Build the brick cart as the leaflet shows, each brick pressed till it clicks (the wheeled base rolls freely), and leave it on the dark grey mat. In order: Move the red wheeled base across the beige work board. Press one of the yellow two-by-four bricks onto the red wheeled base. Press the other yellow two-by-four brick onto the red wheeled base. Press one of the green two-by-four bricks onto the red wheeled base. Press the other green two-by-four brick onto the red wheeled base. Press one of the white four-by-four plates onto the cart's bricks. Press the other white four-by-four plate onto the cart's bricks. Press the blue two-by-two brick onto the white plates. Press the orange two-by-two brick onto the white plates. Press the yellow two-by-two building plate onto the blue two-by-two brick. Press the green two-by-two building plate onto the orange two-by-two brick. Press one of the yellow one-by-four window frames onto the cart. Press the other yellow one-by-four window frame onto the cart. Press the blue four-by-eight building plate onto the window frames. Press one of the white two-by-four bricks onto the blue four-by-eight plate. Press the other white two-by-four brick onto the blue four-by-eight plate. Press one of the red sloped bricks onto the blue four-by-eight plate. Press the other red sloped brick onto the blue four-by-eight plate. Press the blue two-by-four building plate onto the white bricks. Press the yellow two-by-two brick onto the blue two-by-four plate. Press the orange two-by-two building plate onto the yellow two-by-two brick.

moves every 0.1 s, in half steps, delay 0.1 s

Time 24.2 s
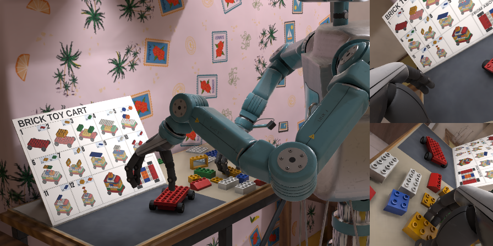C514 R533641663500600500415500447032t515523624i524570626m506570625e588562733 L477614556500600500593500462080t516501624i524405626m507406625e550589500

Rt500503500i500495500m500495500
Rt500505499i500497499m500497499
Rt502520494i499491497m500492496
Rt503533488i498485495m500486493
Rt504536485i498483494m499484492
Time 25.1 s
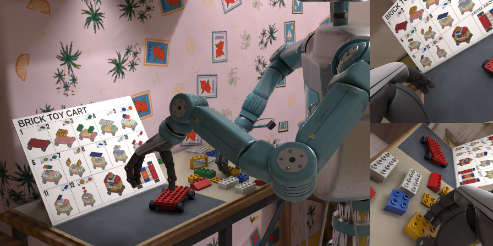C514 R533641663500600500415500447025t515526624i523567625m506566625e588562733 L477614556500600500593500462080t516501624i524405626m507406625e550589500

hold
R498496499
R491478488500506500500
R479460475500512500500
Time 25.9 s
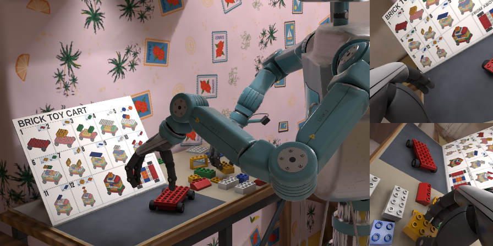C514 R526635654501600499408500460025t515526624i523566625m506566625e579568729 L478614556500600500593500462080t516501624i524405626m507406625e550589500

R424486409499534502500e397556408
R422488408500534500500
R422486408500534500500
R422486408499532502500
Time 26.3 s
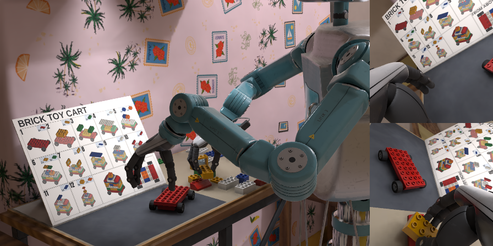C514 R510632636501600499401500485025t515526624i523566625m506566625e557581710 L477614556500600500593500462080t516501624i524405626m507406625e550589500

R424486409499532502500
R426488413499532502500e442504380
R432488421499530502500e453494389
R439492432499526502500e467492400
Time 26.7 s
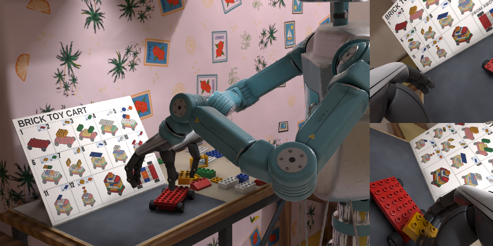C514 R493629617501600498400501509025t515526624i523566625m506566625e543585685 L477614556500600500593500462080t516501624i524405626m507406625e550589500

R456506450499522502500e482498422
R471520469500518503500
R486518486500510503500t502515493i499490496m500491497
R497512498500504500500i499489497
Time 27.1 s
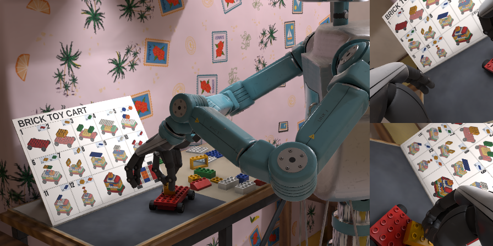C514 R483629605500600497403500526000t517549617i522555622m506553619e538584668 L477614556500600500593500462080t516501624i524405626m507406625e550589500

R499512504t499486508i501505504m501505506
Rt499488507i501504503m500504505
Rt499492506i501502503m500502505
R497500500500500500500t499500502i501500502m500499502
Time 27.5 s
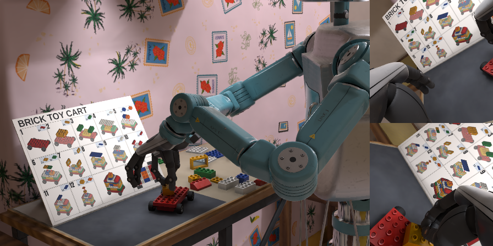C514 R483629604499600497404500528000t516541622i523554624m506553623e537584666 L478613556500600500593500462080t516501624i524405626m507406625e550589500

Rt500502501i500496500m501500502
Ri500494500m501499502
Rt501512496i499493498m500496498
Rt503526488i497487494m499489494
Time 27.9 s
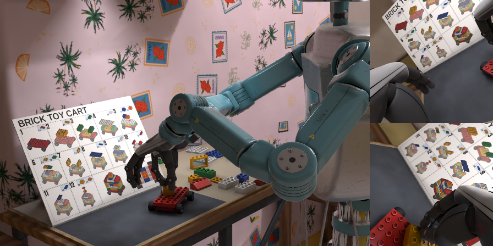C514 R482629604499600497404500528000t515541624i524553626m507551624e537584666 L477614556500600500593500462080t516501624i524405626m507406625e550589500

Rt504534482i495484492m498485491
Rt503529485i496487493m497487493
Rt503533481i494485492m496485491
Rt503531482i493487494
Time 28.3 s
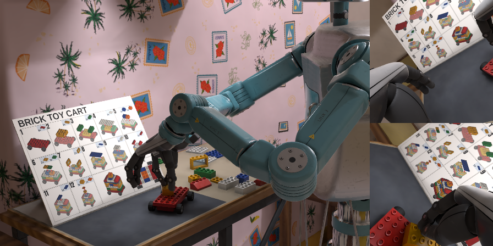C514 R483629604499600497404500528000t517547623i526549624m507548624e537584666 L477614556500600500593500462080t516501624i524405626m507406625e550589500

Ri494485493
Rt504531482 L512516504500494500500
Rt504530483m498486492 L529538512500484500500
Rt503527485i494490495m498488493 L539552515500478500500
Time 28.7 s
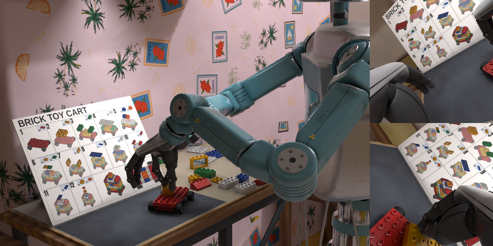C514 R482629604499600497404500528000t516547623i526548624m506548624e537584666 L478615556500600500593500464080t516501624i524405626m507406625e551590500

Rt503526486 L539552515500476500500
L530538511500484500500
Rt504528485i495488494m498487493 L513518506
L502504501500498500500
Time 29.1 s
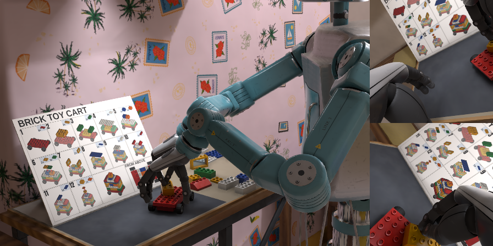C514 R483629604499600497404500528000t516547623i524549625m506548624e537584666 L486625559500600500598500478080t516501624i524405626m507406625e557596501

hold
Rt502521489i495490495m498490494 L500500500
Rt502520490i495491496
R500498500t502518491i495492496m498491495
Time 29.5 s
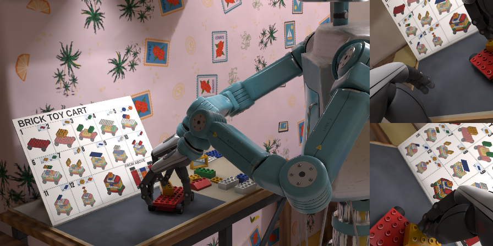C514 R483629604499600497404500528000t516549623i525549625m507549624e537584666 L486625559500600500598500479080t516501624i524405626m507406625e557597502

R502488501500494500500t500506496i498498498m498498497
R502478501500488500500t499484501i500513500m499514500
R500482503503478500500t499473502i502523501m501521501
R501490506503466500500t499472503i501517501m501523502
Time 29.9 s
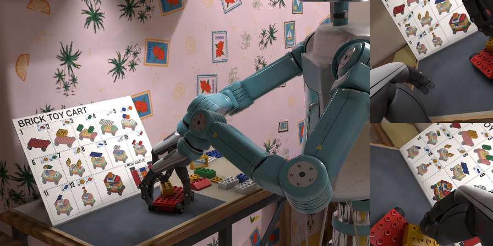C514 R483627604499600497403500524000t516547622i524554625m506551623e537584668 L486625559500600500598500479080t516501624i524405626m507406625e557597502

R501496506503462500500t499480501i499514500m499516501
R501498506503462500500
R501500506503460500500
R502500507501464498500
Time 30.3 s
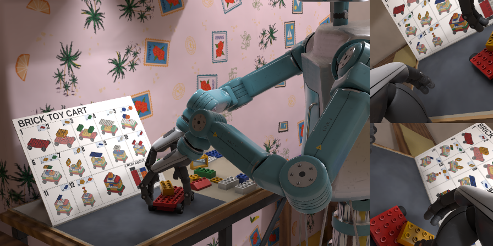C514 R483625605500600499400500498039t515520624i524574626m506574625e537582674 L486625559500600500598500479080t516501624i524405626m507406625e557597502

R502498504500478500500
Re497490508
hold
hold
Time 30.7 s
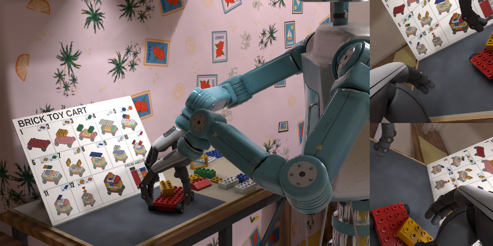C514 R483625606500600500402500481042t515519624i524576626m506575625e537580679 L486625559500600500598500479080t516501624i524405626m507406625e557597502

R499504502
R499518502501502498500
R502534501
R502536501
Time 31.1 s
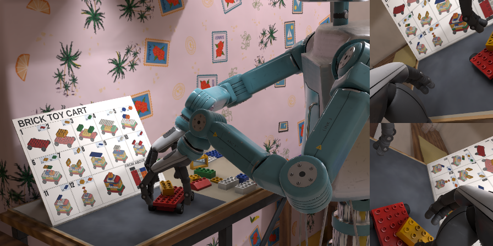C514 R483627606500600500402500481042t515519624i524576626m506575625e537580678 L486625559500600500598500479080t516501624i524405626m507406625e557597502

R500530500
R500516500
R501506498
hold
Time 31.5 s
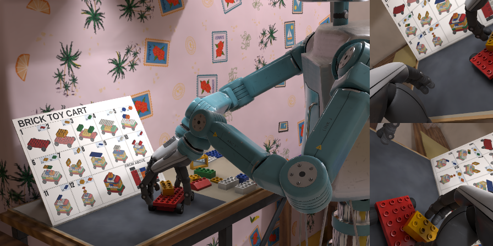C514 R483633607500600501402501482042t515519624i524576626m506575625e539583678 L486625559500600500598500479080t516501624i524405626m507406625e557597502

hold
Rt500506500i500495500m500495500
hold
Ri500495500
Rt500504500i500495500m500495500
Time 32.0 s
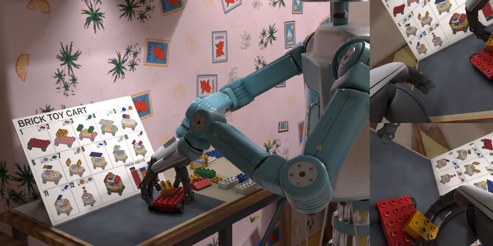C514 R483633606500600500402500482033t515523624i524571626m506571625e539583678 L486625559500600500598500479080t516501624i524405626m507406625e557597502

Rt500503500i500495500
Rt500500501i500494500m500495500
Rt500506499i500497499m500498499
Rt502521494i499491497m500492497
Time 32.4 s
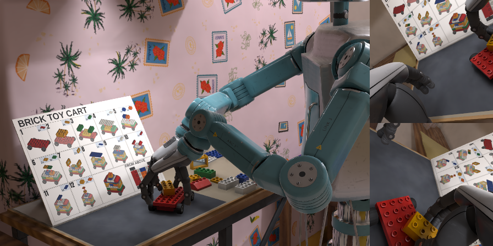C514 R483633606500600500402500482029t515523625i524567626m506567625e539583678 L486625559500600500598500479080t516501624i524405626m507406625e557597502

Rt504535487i498486495m500487494
Rt504536485i498483494m499484493
Rt504536485i498481494m499482493
hold
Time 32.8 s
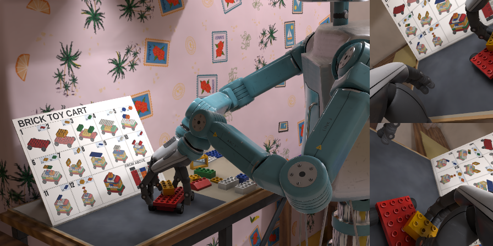C514 R483633606500600500402500482025t515527624i524567625m506567625e539583678 L486625559500600500598500479080t516501624i524405626m507406625e557597502

hold
Ri497481494
hold
R500498500500502500500
R500492497500510500500
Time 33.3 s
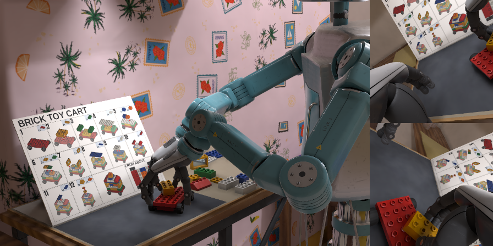C514 R483633606500600500402500482025t515527624i524567625m506567625e539583678 L486625559500600500598500479080t516501624i524405626m507406625e557597502

R498484493500520500500
R498488493500528500500
R498496493502534501500
R498500493502538501500
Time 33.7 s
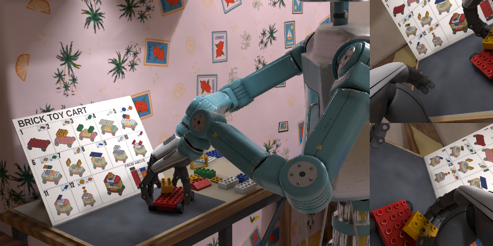C514 R483630606500600500400500494025t515527624i524567625m506567625e538583674 L486625559500600500598500479080t516501624i524405626m507406625e557597502

R497500490502538501500
R497500490502538501500
R498500493502534501500e495498458
R499500494502522501500
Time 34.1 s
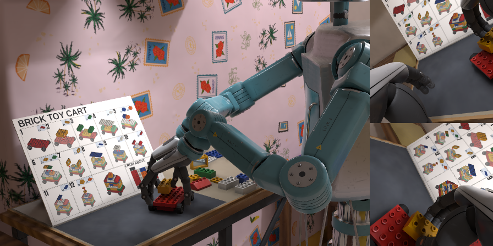C514 R482631604500600501402500522025t515527624i524567625m506567625e538585665 L486625559500600500598500479080t516501624i524405626m507406625e557597502

hold
R500500500
hold
hold
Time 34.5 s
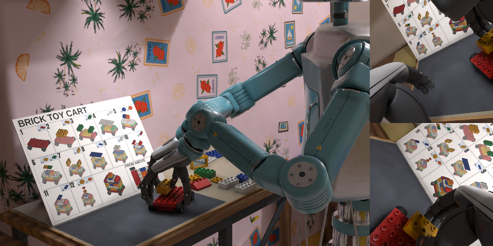C514 R482631603500600502405499532025t515527624i524567625m506567625e537584661 L486625559500600500598500479080t516501624i524405626m507406625e557597502

R502508501500498500500
R504512501
R504510501500498500500
R502506501
R499506502
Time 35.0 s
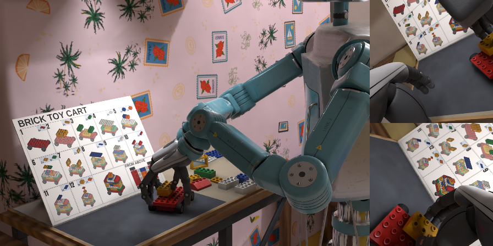C514 R483632603499600502405499530025t515527624i524567625m506567625e538585662 L486625559500600500598500479080t516501624i524405626m507406625e557597502

R498508503
R499514502
R500520500
R500528500
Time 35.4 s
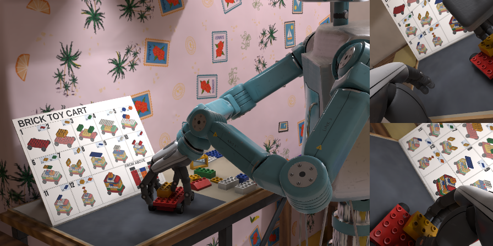C514 R483633603499600501405499530025t515527624i524567625m506567625e538586662 L486625559500600500598500479080t516501624i524405626m507406625e557597502

R500536503
R502532504
R502528507
R502520507
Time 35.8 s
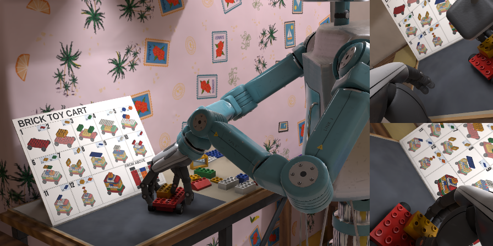C514 R482634603498600501405498530025t515526624i524566625m506566625e539586662 L486625559500600500598500479080t516501624i524405626m507406625e558597502

R502510504
R502510504
hold
hold
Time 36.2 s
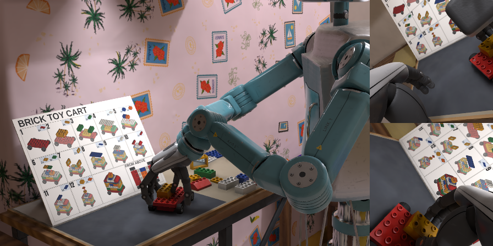C514 R483634603499600501405499530025t515526624i524566625m506567625e538586662 L486625559500600500598500479080t516501624i524405626m507406625e557597502

hold
hold
R500500500500500500500
hold
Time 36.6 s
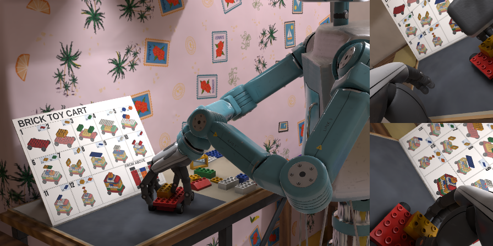C514 R483634603499600501405498530025t515526624i524566625m506567625e538586662 L486625559500600500598500479080t516501624i524405626m507406625e557597502

R498502499
hold
hold
R500500500
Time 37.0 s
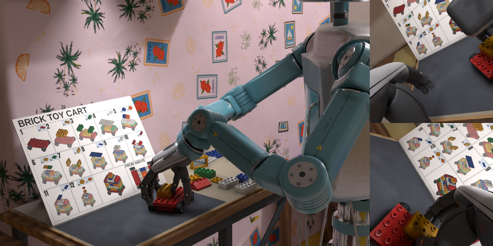C514 R483634603499600501405498530025t515526624i524566625m506567625e538586662 L486625559500600500598500479080t516501624i524405626m507406625e557597502

hold
hold
hold
Rt502523493i498489497m500489496 L515486494498506499500
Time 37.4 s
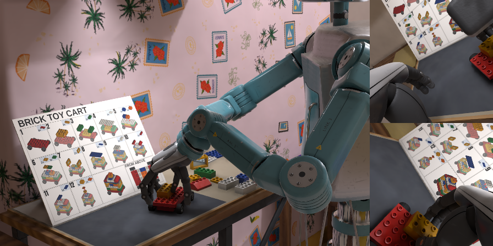C514 R483634603499600502405498530025t515526624i524566625m506567625e538586662 L486625559500600500598500479080t516501624i524405626m507406625e557597502

Rt500504499i500498499m500498499 L529472489498514499500
Rt500499500i500501500m500501500 L538462487500518500500
Rt500499500i500501500m500501500 L541462487500518500500
Rt500499500i500502500m500502500 L538464487500516500500
